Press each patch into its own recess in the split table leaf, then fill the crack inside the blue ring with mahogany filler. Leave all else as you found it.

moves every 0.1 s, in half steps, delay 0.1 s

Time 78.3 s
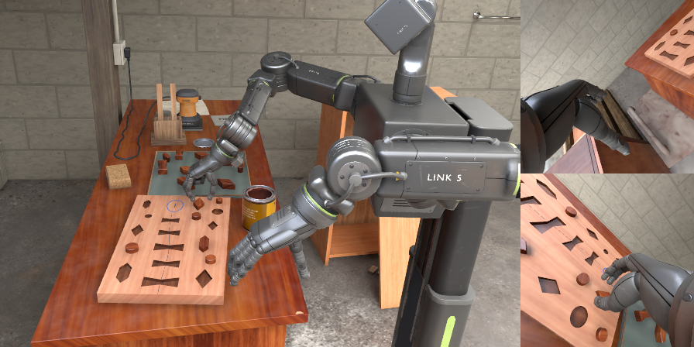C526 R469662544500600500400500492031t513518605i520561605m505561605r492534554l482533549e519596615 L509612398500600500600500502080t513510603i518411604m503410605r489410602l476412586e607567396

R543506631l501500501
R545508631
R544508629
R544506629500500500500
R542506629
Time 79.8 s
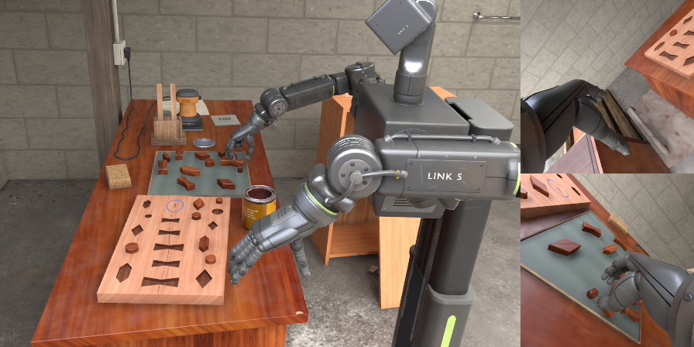C526 R491665614500600500400500492031t513518605i520561605m505561605r492534555l482533550e583606641 L509612399500600500600500502080t513510603i518411604m503410605r489410602l476412586e607568396

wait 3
R501498497
hold
R501500497
hold
hold
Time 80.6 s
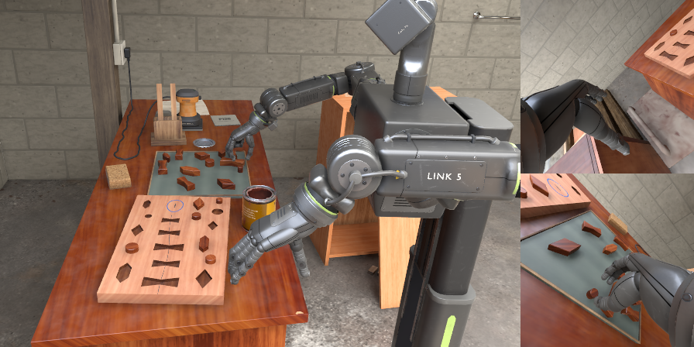C526 R491665614500600500400500492031t513518605i520561605m505561605r492534555l482533550e583606641 L509612399500600500600500502080t513510603i518411604m503410605r489410602l476412586e607568396

hold
R502516499
R504532499
R504540499
R502534499
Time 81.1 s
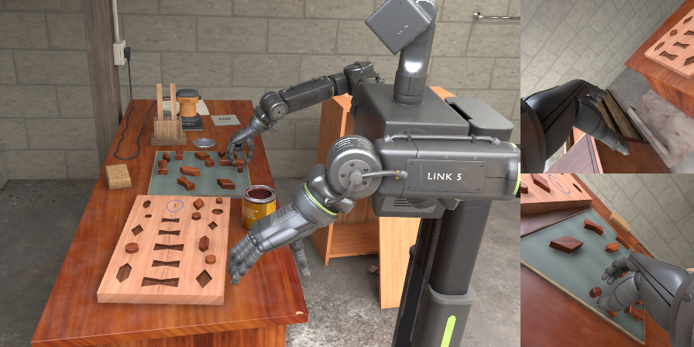C526 R491669613500600500400500492031t513518605i520561605m505561605r492534555l482533550e582606641 L509612399500600500600500502080t513510603i518411604m503410605r489410602l476412586e607568396

R500524500
R502514499
R502506499
hold
hold
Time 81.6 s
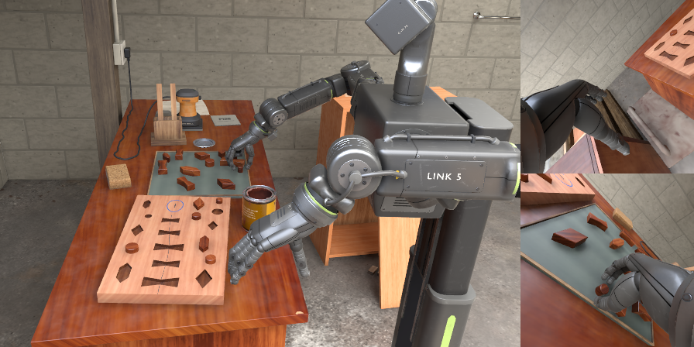C526 R491673613500600500400500492031t513518605i520561605m505561605r492534555l482533550e581606641 L509612399500600500600500502080t513510603i518411604m503410605r489410602l476412586e607568396

Rt500503500i500497500m500498500
Rt500505500i500495500m500495500
Rt500505500i500495500
Rt500505500i500495500m500495500
Rt500504500i500495500m500495500
Rt500504500i500495500m500495500
Rt500504500i500494500m500495500
